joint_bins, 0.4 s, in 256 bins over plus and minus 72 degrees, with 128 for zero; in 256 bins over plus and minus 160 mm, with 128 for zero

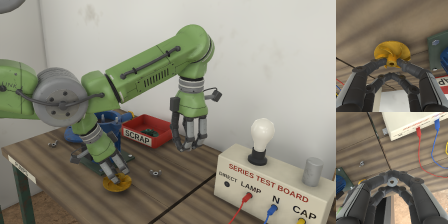R joints 25 -28 84 56 121 147 -153, 425 -356 201, 0 0 -100, -36 -93 0, 0, tips 19 -3 146, 18 6 147, -18 5 146, -18 -4 146. L joints -58 -24 52 64 9 -78 -39, 371 -164 53, 41 -26 -88, 53 85 0, 16, tips 18 15 145, 18 -17 146, -18 -5 145, -18 4 145. Torso joints 817. Base. Camera -141 -732 576, 73 57 -39, 63 -78 4

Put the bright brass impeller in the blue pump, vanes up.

128 128 128 128 128 128 128 0 128 128 128 128 128 128 128 128 128 128 128 128 128 127 129 129 129 126 128 3 128 128 128 128 128 128 128 128 128 128 128 128 128 128 128 128
